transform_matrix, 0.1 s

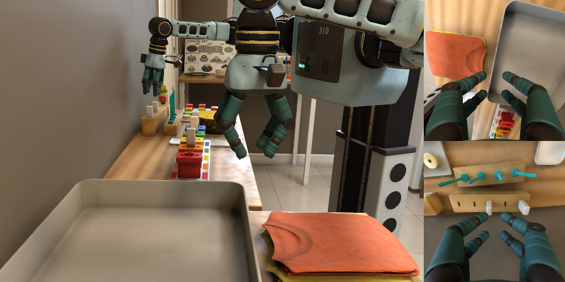R 456 -487 145, 16 -6 -99, 42 91 1, 19, tips 19 -17 131, 19 18 131, -19 17 131, -19 -17 131. L 467 360 200, 0 0 -100, 99 -16 0, 25, tips 19 21 131, 19 -21 131, -19 -20 131, -19 21 131. Base. Camera 702 835 367, -32 -90 -29, -94 34 1
right matrix: -0.896 0.416 0.157 0.456 0.411 0.909 -0.064 -0.487 -0.170 0.007 -0.985 0.145; gripper: 0.019; thumb: 0.019 -0.017 0.131; index: 0.019 0.018 0.131; middle: -0.019 0.017 0.131; ring: -0.019 -0.017 0.131
left matrix: 0.164 0.986 0.000 0.467 0.986 -0.164 -0.001 0.360 -0.001 0.000 -1.000 0.200; gripper: 0.025; thumb: 0.019 0.021 0.131; index: 0.019 -0.021 0.131; middle: -0.019 -0.020 0.131; ring: -0.019 0.021 0.131
base: 0.000 0.000 0.000

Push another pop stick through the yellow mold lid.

right matrix: -0.894 0.419 0.159 0.456 0.412 0.908 -0.076 -0.505 -0.176 -0.003 -0.984 0.130
left matrix: 0.164 0.986 0.000 0.467 0.986 -0.164 -0.002 0.361 -0.002 0.000 -1.000 0.200; thumb: 0.019 0.020 0.131; index: 0.019 -0.020 0.131; ring: -0.019 0.020 0.130
